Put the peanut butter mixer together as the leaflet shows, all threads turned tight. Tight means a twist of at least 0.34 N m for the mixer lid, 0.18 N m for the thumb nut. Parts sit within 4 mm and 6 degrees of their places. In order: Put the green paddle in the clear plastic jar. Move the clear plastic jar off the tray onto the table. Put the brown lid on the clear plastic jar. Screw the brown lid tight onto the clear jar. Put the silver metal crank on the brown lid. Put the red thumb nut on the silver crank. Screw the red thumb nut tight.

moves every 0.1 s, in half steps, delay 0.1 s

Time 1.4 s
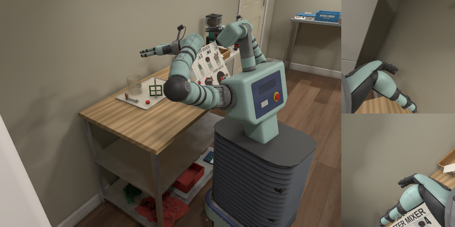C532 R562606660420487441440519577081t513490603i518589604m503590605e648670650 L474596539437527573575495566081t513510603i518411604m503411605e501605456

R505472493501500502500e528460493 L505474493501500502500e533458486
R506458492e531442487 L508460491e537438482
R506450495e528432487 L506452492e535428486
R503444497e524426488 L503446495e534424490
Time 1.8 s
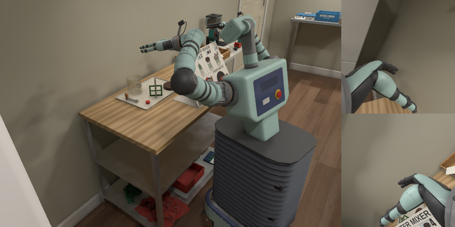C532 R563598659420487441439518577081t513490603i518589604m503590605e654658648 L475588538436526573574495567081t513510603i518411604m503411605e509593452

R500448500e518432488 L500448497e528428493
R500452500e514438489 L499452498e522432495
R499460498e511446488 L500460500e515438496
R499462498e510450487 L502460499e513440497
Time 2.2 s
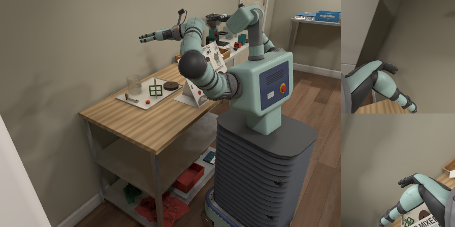C532 R563587659420487441439518577081t513490603i518589604m503590605e658644646 L474577538437526573574495567081t513510603i518411604m503411605e515578450

R502460499e508448488 L500458497e513440497
R502458499e508446488 L500458497e514440499
R502460499e507448489 L502460499e513440500
R500460500e505450491 L502460499e513442500
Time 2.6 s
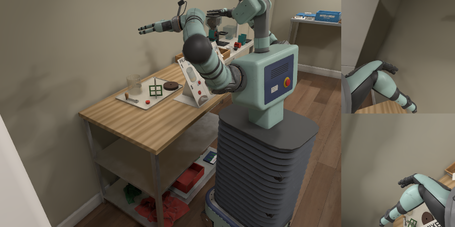C532 R563580659420487441439519577081t513490603i518589604m503590605e660635644 L474570538437526573574495567081t513510603i518411604m503411605e518568450

R500460500e505450491 L499460498e514442501
R499462498e505450491 L499460498e514442501
R499462498e505450491 L500460500e513442503
R500462500e505450491 L500462500e514442504
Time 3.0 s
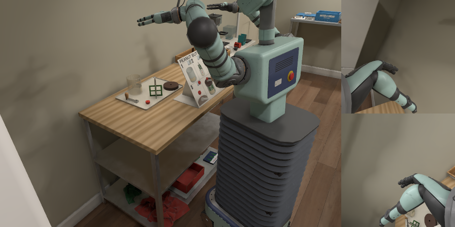C532 R563571659420487441439518577081t513490603i518589604m503590605e661621641 L474560539437526573574495567081t513510603i518411604m503411605e522552450

R498468501e506452492 L500468500e514442504
R498478501e506462492 L498478501e512448506
R500492500499500498500e506480495 L498490501499500498500e509470505
Re503494500 L499498498e505492503
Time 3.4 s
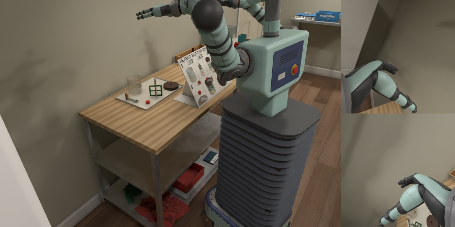C532 R562566660420487441439519577081t513490603i518589604m503590605e663614640 L474556539437526573574495567081t513510603i518411604m503411605e524542451

Le503502500
hold
hold
R502494496
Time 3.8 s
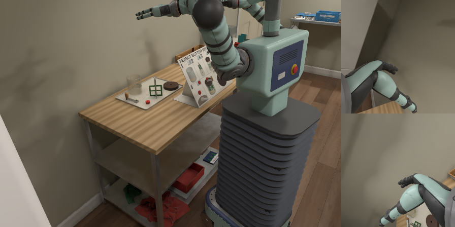C532 R562567660420487441440520577081t513490603i518589604m503590605e663613640 L473556540437527573574495567081t513510603i518411604m503411605e525541451

B500503506
B499509517
B499517530
B499523542
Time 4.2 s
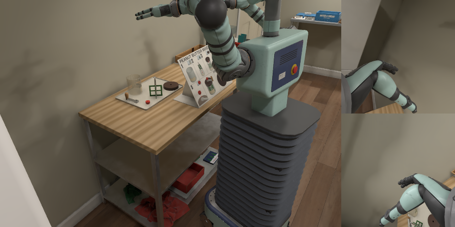C532 R557567658422487438437520575081t513490603i518589604m503590605e659613640 L472556534434527570572496569081t513510603i518411604m503411605e525541448

B498529552
B497534561
B496538568
B496540573
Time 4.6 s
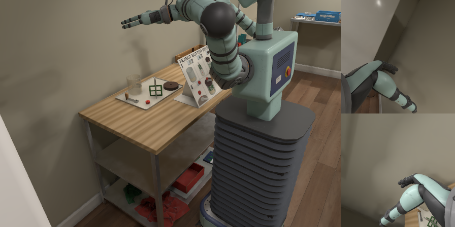C532 R523567637434487426425520563081t513490603i518589604m503590605e631613638 L461556501423527558559495580081t513510603i518411604m503411605e528542428

B495541575
B495541575
B496539572
B497536566
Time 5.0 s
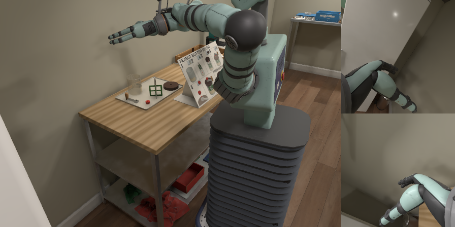C532 R484567597455487412412519543081t513490603i518589604m503590605e583613624 L457556449411527537537495593081t513510603i518411604m503411605e543541393

B497533560
B498528551
B498522540
B499515527
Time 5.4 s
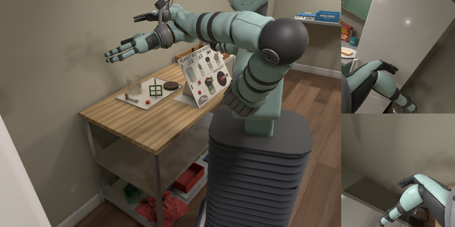C532 R464566567469488406406519528081t513490603i518589604m503590605e559613610 L461556417406527523522495597081t513510603i518411604m503411605e555541376

B500508514
B501503507
B505504512
B511509525
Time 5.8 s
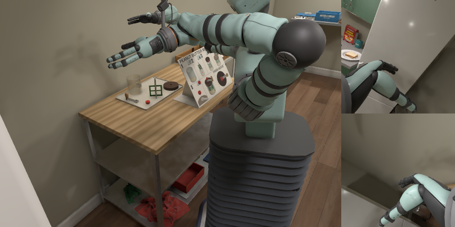C532 R461567562472487405405519525081t513490603i518589604m503590605e554613607 L463556412406527520519495598081t513510603i518411604m503411605e557541373

B516514538
B521518549
B525522559
B528525566
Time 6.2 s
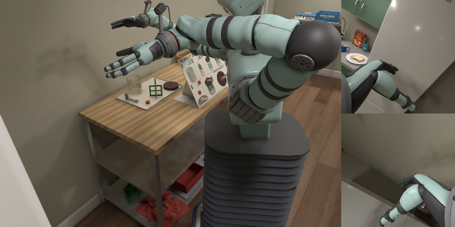C532 R442567542485487402403519513081t513490603i518589604m503590605e532613599 L463556393404527507506495600081t513510603i518411604m503411605e561541367

B530527572
B530528574
B530528574
B530527572
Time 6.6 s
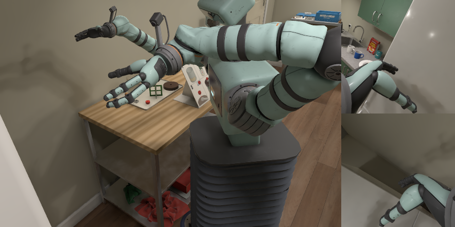C532 R413567495509487401403520488081t513490603i518589604m503590605e483613571 L470556357405527484482495598081t513510603i518411604m503411605e573541355

B528525568
B525523560
B521519551
B516515540
